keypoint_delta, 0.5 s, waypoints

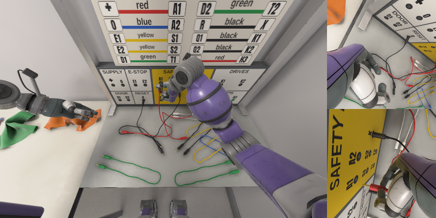R -24 356 386, -78 41 47, 46 89 0, 1, tips 18 35 106, 18 56 109, 6 45 62, -10 44 56. L -261 340 239, 94 26 -20, 12 -84 -54, 11, tips 17 -29 107, 17 -66 108, 7 -44 74, -10 -40 66. Base. Head 0 52. Camera 1361, 0 79 62, 100 0 0

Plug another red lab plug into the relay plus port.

R505498511501509495497501494t501510494i502489493m500500500r500500500 L500500500t500500500i500500500m500500500r500500500 B500500500
